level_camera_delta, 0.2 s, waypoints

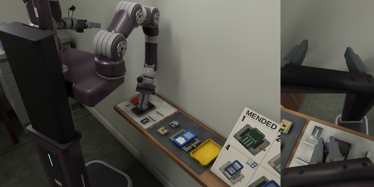R 7 766 978, -22 78 -59, -93 1 36, 15. L -284 471 1400, 75 29 60, 66 -26 -70, 94. Base. Camera 821, 0 57 82, 100 0 0

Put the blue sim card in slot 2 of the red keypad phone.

R497501510499472499499 L500500500500501500500 B500501500
